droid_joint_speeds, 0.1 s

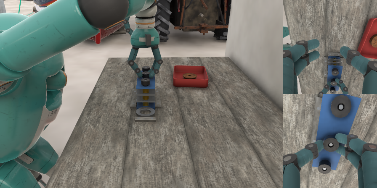R joints 143 45 -87 99 116 -86 66, 449 12 97, 0 0 -100, 96 28 0, 17, tips 0 -18 145, 12 17 146, -12 16 147. L joints 148 84 -83 112 -57 103 64, 418 222 189, -1 0 -100, 100 2 -1, 36, tips 0 27 145, 12 -26 146, -12 -26 146. Torso joints 342. Base. Camera 476 -784 385, -5 91 -42, 100 4 -2

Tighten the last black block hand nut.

[0.24, -0.06, -0.30, 0.00, 0.10, 0.19, 2.18, 0.98, 0.000, 0.021, -0.010, 0.000, -0.010, -0.010, 0.000, -0.010, -0.010, 0.00, 0.00, 0.00, 0.00, 0.00, 0.00, 0.00, 0.72, 0.000, 0.000, 0.000, 0.000, 0.000, 0.000, 0.000, 0.000, 0.000, 0.000, 0.000, 0.000, 0.00]
